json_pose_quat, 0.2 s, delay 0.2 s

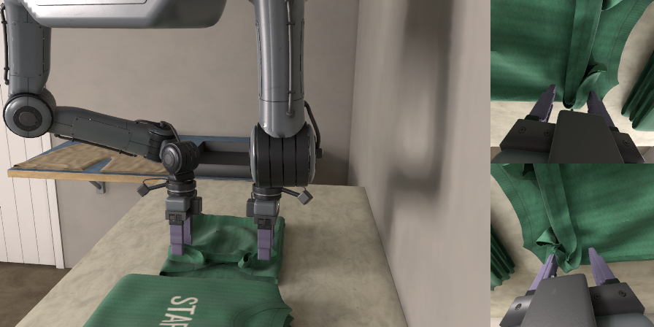R 285 -121 47, -8 -3 -100, 94 33 -8, 62. L 210 62 47, -8 -4 -100, -94 -33 9, 62. Base. Camera -651 -567 546, 85 45 -27, 47 -88 0
{"right": {"position": [0.285, -0.121, 0.047], "rotation": [0.022, -0.577, -0.816, 0.034], "gripper": 0.062}, "left": {"position": [0.210, 0.062, 0.047], "rotation": [0.040, 0.815, -0.578, -0.023], "gripper": 0.062}, "base": [0.000, 0.000, 0.000]}

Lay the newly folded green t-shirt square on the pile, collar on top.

{"right": {"position": [0.280, -0.122, 0.047], "rotation": [0.024, -0.577, -0.816, 0.037]}, "left": {"position": [0.206, 0.056, 0.046], "rotation": [0.036, 0.816, -0.576, -0.024]}}
